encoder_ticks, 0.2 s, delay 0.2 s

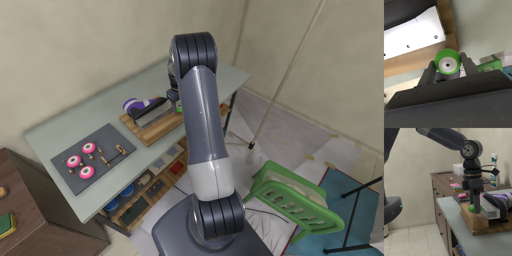R joints 20 51 70 1 60 -32, 559 -165 101, 0 0 -100, 19 -98 0, 56. Torso joints 511. Base. Camera -5 142 720, 52 -36 -78, -55 -83 1
2280,2624,2840,2061,2734,1684,56,511,0,0,2048

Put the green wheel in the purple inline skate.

2286,2651,2849,2061,2697,1673,47,512,0,0,2048
